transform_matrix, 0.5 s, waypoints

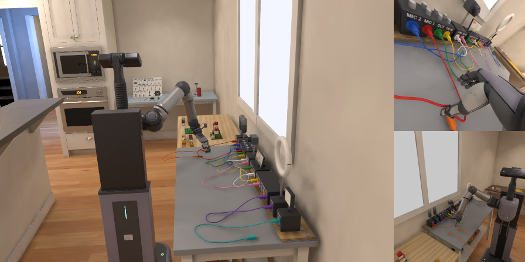R 309 -465 859, 7 -16 -99, -92 -39 0, 67, tips 13 0 105, 18 80 106, 3 79 106, -11 79 102. Base. Camera -1635 -343 1582, 96 -3 -29, -5 -100 -4
matrix: 0.387 -0.920 0.067 0.309 -0.906 -0.392 -0.158 -0.465 0.172 0.000 -0.985 0.859; gripper: 0.067; thumb: 0.013 0.000 0.105; index: 0.018 0.080 0.106; middle: 0.003 0.079 0.106; ring: -0.011 0.079 0.102
base: 0.000 0.000 0.000

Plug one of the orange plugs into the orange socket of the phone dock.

matrix: 0.384 -0.919 0.084 0.270 -0.915 -0.391 -0.095 -0.494 0.120 -0.041 -0.992 0.831; gripper: 0.075; thumb: 0.013 -0.005 0.105; index: 0.018 0.082 0.105; middle: 0.003 0.082 0.105; ring: -0.011 0.083 0.102
